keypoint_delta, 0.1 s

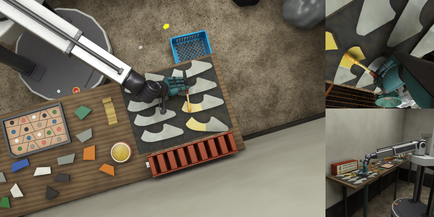R 92 1295 205, 93 32 19, -35 92 17, 6, tips 15 36 122, 21 57 121, 4 56 123, -12 56 119, -27 53 107. Base. Camera 2144, 0 100 9, 100 0 0

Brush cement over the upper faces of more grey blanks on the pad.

R458493504497505500501494498t504517494i500495499m500493497r500498499l499500500 B500500500
